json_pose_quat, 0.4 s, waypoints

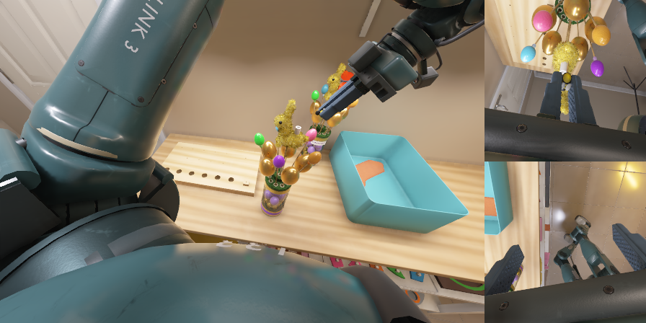R 409 -378 484, -1 0 -100, -70 -72 1, 110. L 449 94 430, -23 48 -84, -90 -43 0, 10. Base. Head 37 46. Camera 94 48 599, 56 42 -72, 60 -80 0
{"right": {"position": [0.409, -0.378, 0.484], "rotation": [0.002, 0.926, -0.377, -0.003], "gripper": 0.110}, "left": {"position": [0.449, 0.094, 0.430], "rotation": [0.148, -0.811, 0.514, 0.238], "gripper": 0.010}, "base": [0.000, 0.000, 0.000], "head": [0.647, 0.801]}

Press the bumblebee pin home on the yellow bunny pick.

{"right": {"position": [0.409, -0.377, 0.484]}, "left": {"position": [0.446, 0.098, 0.430], "rotation": [0.151, -0.814, 0.509, 0.237], "gripper": 0.008}}
